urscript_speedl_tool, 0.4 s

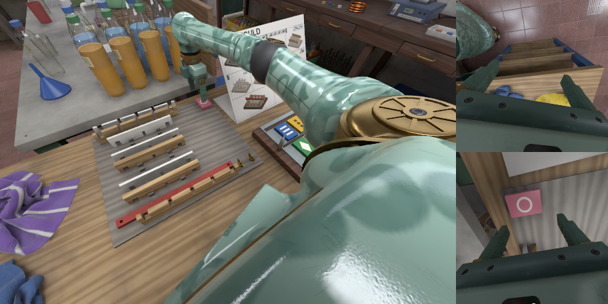R -119 406 586, 2 100 -2, 57 -3 -82, 85. L -474 300 -423, -1 100 1, -98 -1 -22, 110. Base. Head -48 54. Camera 1312, 0 81 59, 100 0 0

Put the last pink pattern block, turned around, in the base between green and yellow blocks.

speedl(in_tool([0.002, -0.018, 0.059, -0.01, 0.01, 0.10]), a=5) # right
rq_move(58) # right
speedl(in_tool([0.000, 0.000, 0.000, 0.00, 0.00, 0.00]), a=5) # left
rq_move(0) # left
set_base([0.000, 0.000, 0.000])
set_head([0.00, 0.00])
